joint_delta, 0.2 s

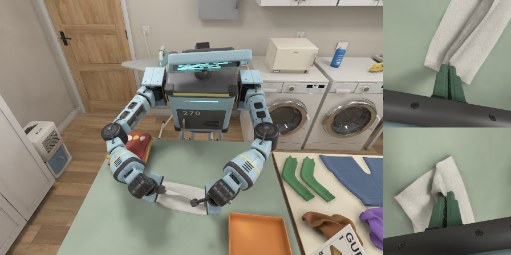R joints 99 29 -79 72 107 -103 153, 492 -163 32, -54 21 -81, -78 25 58, 3. L joints 112 9 -100 53 117 -86 -40, 561 42 38, -35 -22 -91, -92 -11 38, 2. Torso joints 414. Base. Camera 1082 24 869, -78 -6 -62, -7 100 -1

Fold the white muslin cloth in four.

R497487496473498492482503 L490485500466499492485502 B500500500
